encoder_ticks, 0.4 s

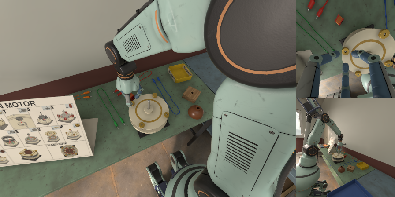R joints -16 6 111 -4 53 166, 385 108 142, -1 0 -100, -84 -54 1, 35, tips 0 -26 147, 22 13 147, -22 13 147. Torso joints 163. Base. Head -25 55. Camera 46 179 623, 52 -24 -82, -42 -91 0
1868,2116,3316,2003,2646,3932,35,0,-26,147,22,13,147,-22,13,147,163,0,0,2048,1763,2673

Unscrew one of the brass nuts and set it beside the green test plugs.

1869,2134,3330,2001,2614,3933,35,0,-25,147,22,13,146,-22,12,147,163,0,0,2048,1762,2672
